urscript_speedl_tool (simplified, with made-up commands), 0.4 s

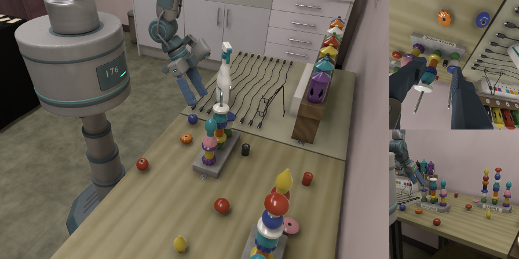R 27 541 878, 50 84 -20, 44 -6 89, 58. Base. Camera 731, 0 62 78, 100 0 0

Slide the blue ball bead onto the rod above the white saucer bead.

speedl(in_tool([0.193, 0.091, 0.032, 0.02, -0.02, -0.13]), a=5)
rq_move(97)
set_base([0.000, 0.000, 0.000])
